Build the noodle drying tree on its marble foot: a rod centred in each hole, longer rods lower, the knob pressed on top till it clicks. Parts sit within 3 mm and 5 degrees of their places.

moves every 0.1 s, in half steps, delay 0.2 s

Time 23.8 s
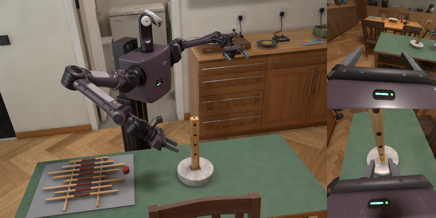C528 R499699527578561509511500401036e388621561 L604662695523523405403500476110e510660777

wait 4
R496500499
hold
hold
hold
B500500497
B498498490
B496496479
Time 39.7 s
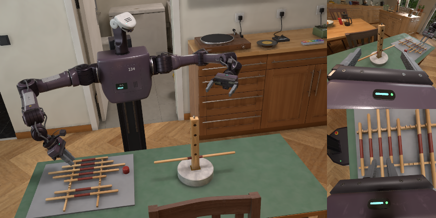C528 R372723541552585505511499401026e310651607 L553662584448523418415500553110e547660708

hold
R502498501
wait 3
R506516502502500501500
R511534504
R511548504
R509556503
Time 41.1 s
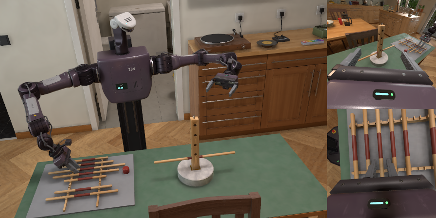C528 R375737541551586506511501401026e312654604 L553662584448523418415500553110e547660708

hold
R500498500500500500474
hold
hold
hold
hold
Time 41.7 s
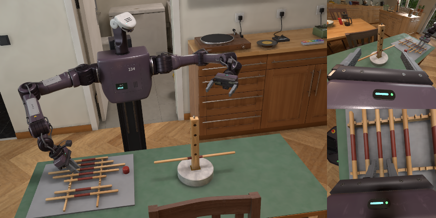C528 R375738541551586506511501401026e312654603 L553662584448523418415500553110e547660708

hold
R499486502
R499466502
R514444503500502500500
R543430504503506499500
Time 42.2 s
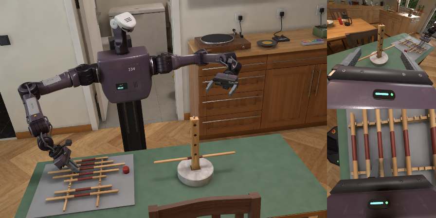C528 R375736541551586506511500401010e312654604 L553662584448523418415500553110e547660708

R572428505506510496500
R597436507508514494500
R611450516509516492500e516490470
R616464526510520491500e516496472
R616476539512524489500
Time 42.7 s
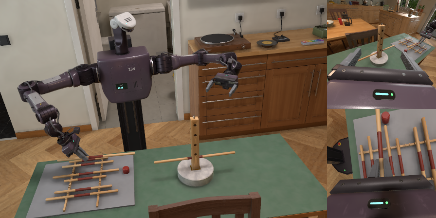C528 R393718542554584505502505400010e313652602 L553662584448523418415500553110e547660708

R614492551514526490500
R609502558513528487500
R607510563513528487500
R602514566515530488500
R602514568515530486500e532524468
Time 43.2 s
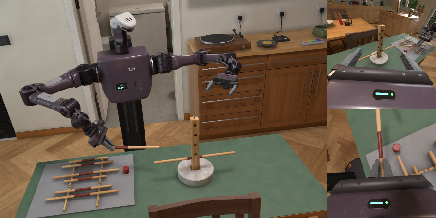C528 R424715554562578500479517404010e318654595 L553662584448523418415500553110e547660708

R601512570515532486500e539530465
R599510571515534486500e553540461
R598508573518536485500e562546460
R599504571520538485500
R599498569520542484500
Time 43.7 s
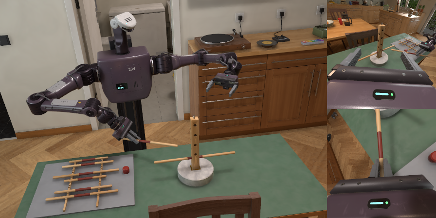C528 R453719573570571491455535418010e328662586 L553662584448523418415500553110e547660708

R601494570520544484500
R600490565520544484500
R603484558521544482500
R606478550523546482500
R609472541523546482500
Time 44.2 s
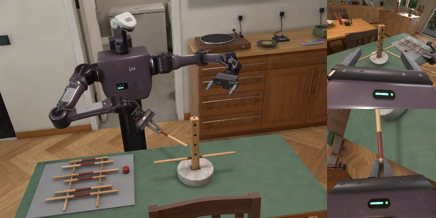C528 R482718591574563476435557450010e355678575 L553662584448523418415500553110e547660708

R605470527520544484500
R595470511518538485500
R568476491512528489500
R535486472506514494500
R511496468
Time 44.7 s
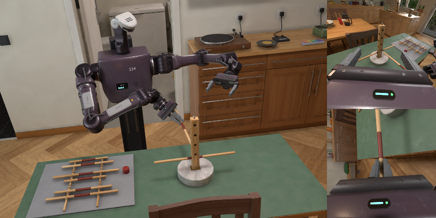C528 R510710598570559459432573490010e393693583 L554662584448523418415500553110e547660708

R500498481501502498500
hold
hold
hold
hold
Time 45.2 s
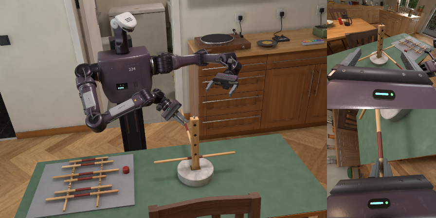C528 R513709593569558457434575494010e397692583 L553662584448523418415500553110e547660708

hold
R496498501
hold
hold
hold
R498500499
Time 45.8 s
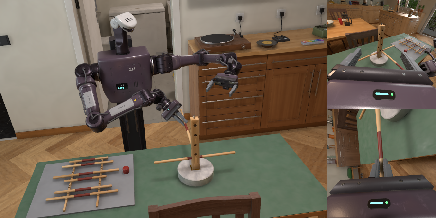C528 R513710593569558457433574494010e396692583 L553662584448523418415500553110e547660708

R499500496498500499500
R501498492
R501498490
R501498490
R499498489
R497498489
